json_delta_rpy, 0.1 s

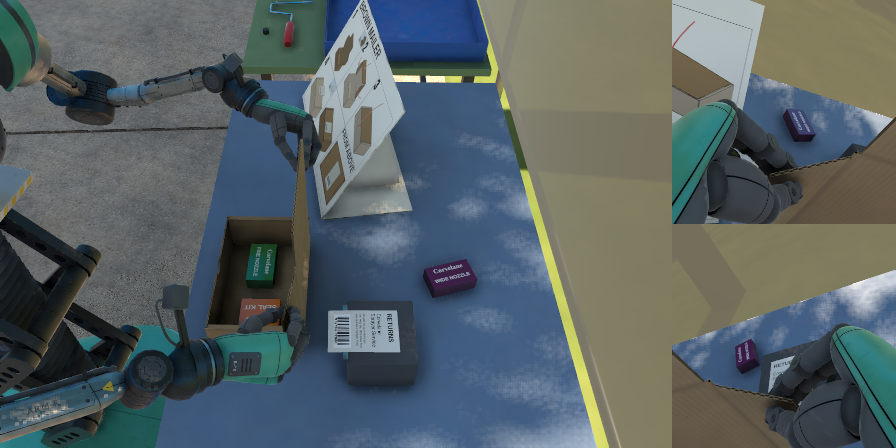R 594 -66 189, 8 86 -50, 100 -10 -1, 0, tips 15 38 124, 20 52 125, 4 52 126, -13 52 122, -28 49 109. L 538 245 187, 38 -77 -51, -90 -44 -1, 0, tips 15 -39 124, 21 -52 126, 4 -53 124, -13 -52 123, -27 -49 110. Base. Camera 746 -467 876, -13 64 -76, 98 20 0

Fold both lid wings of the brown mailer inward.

{"right": {"position": {"x": -4.0, "y": 1.6, "z": 0.2}, "rotation": {"roll": -0.2, "pitch": 0.4, "yaw": -3.6}}, "left": {"position": {"x": -2.3, "y": -2.0, "z": 0.2}, "rotation": {"roll": -0.4, "pitch": -0.2, "yaw": 3.5}}}
